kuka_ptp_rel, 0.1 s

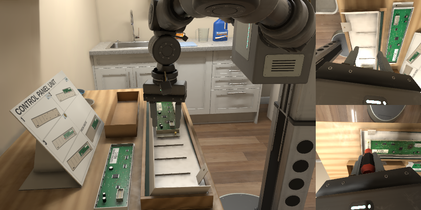R joints 119 27 -116 128 -66 14 167, 422 -193 226, -1 -1 -100, -35 94 0, 28. L joints 118 52 -121 130 -74 9 66, 407 344 200, -1 0 -100, 99 -15 -1, 55. Torso joints 774. Base. Camera 374 969 516, 8 -92 -38, -100 -7 -3

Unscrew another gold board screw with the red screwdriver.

R: PTP_REL {A1 -0.87, A2 0.13, A3 -0.23, A4 0.00, A5 0.22, A6 -0.87, A7 -0.14}
R: GRIP(0.0)
L: PTP_REL {A1 0.05, A2 0.07, A3 0.00, A4 0.13, A5 -0.01, A6 -0.02, A7 0.06}
